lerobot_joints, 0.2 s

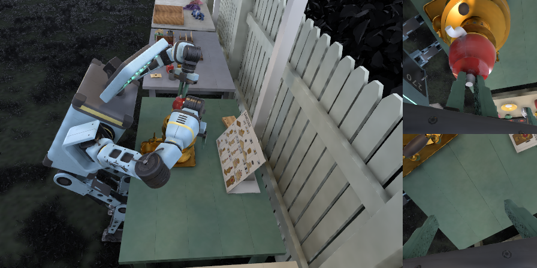R joints 141 43 -84 104 -70 105 -5, 470 -204 360, 0 0 -100, 94 -34 0, 100. L joints 142 27 -75 91 128 -101 -49, 435 65 441, -20 -28 -94, 82 -58 0, 14. Torso joints 352. Base. Camera 370 -1015 1155, 13 73 -67, 99 -9 9
{"right_j1.pos": 141.5, "right_j2.pos": 43.1, "right_j3.pos": -84.0, "right_j4.pos": 104.4, "right_j5.pos": -70.0, "right_j6.pos": 105.3, "right_j7.pos": -5.2, "right_grip.pos": 91, "left_j1.pos": 142.4, "left_j2.pos": 26.8, "left_j3.pos": -74.7, "left_j4.pos": 90.7, "left_j5.pos": 127.7, "left_j6.pos": -101.0, "left_j7.pos": -49.1, "left_grip.pos": 13, "t1.pos": 351.6, "forward.pos": 0.0, "left.pos": 0.0, "turn_left.pos": 0.0}

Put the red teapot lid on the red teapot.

{"right_j1.pos": 141.5, "right_j2.pos": 43.1, "right_j3.pos": -84.0, "right_j4.pos": 104.4, "right_j5.pos": -70.0, "right_j6.pos": 105.3, "right_j7.pos": -5.2, "right_grip.pos": 91, "left_j1.pos": 142.0, "left_j2.pos": 26.9, "left_j3.pos": -74.8, "left_j4.pos": 91.2, "left_j5.pos": 127.4, "left_j6.pos": -100.7, "left_j7.pos": -49.1, "left_grip.pos": 0, "t1.pos": 351.6, "forward.pos": 0.0, "left.pos": 0.1, "turn_left.pos": 0.0}
